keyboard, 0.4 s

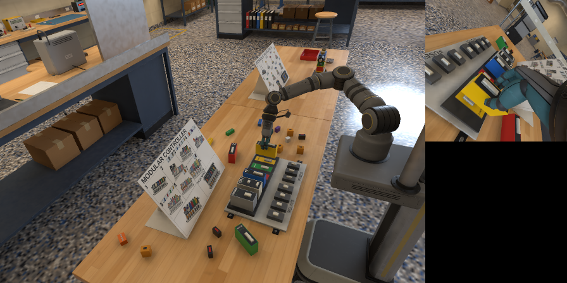R 195 768 981, 0 100 0, -45 0 -89, 26, tips 13 20 105, 18 59 105, 3 59 105. Base. Camera 889, -4 60 80, 100 7 0

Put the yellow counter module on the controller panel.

> a1 f20 w1 x15 middle 0 -1 -1
